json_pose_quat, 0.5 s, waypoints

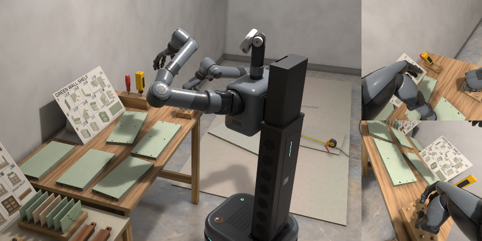R 465 -2 109, 0 -1 -100, 61 79 -1, 8, tips 17 28 108, 25 62 109, 6 44 74, -13 40 67. L 486 147 334, 0 0 -100, -100 0 0, 96, tips 17 13 122, 29 -106 123, 6 -107 125, -18 -107 121. Base. Camera -867 1513 1092, 60 -64 -48, -74 -68 -1
{"right": {"position": [0.465, -0.002, 0.109], "rotation": [0.005, 0.324, 0.946, -0.006], "gripper": 0.008, "thumb": [0.017, 0.028, 0.108], "index": [0.025, 0.062, 0.109], "middle": [0.006, 0.044, 0.074], "ring": [-0.013, 0.040, 0.067]}, "left": {"position": [0.486, 0.147, 0.334], "rotation": [0.000, -0.707, 0.707, 0.000], "gripper": 0.096, "thumb": [0.017, 0.013, 0.122], "index": [0.029, -0.106, 0.123], "middle": [0.006, -0.107, 0.125], "ring": [-0.018, -0.107, 0.121]}, "base": [0.000, 0.000, 0.000]}

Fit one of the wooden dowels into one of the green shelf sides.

{"right": {"position": [0.464, 0.010, 0.068], "rotation": [0.005, 0.325, 0.946, -0.004], "thumb": [0.017, 0.030, 0.108], "middle": [0.006, 0.044, 0.075], "ring": [-0.013, 0.039, 0.067]}}
